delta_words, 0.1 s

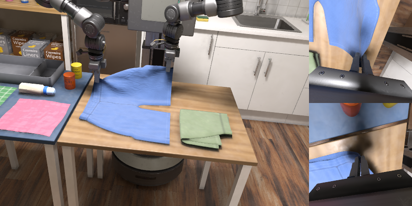R -226 651 1234, 1 99 14, 5 -14 99, 5. L 119 582 1277, 1 99 14, 6 -14 99, 9. Base. Camera 723, 5 53 85, 100 -9 0

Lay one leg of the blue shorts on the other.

R up 12 near 9 tipaway 4 close 1 L left 2 up 25 near 24 tipaway 3
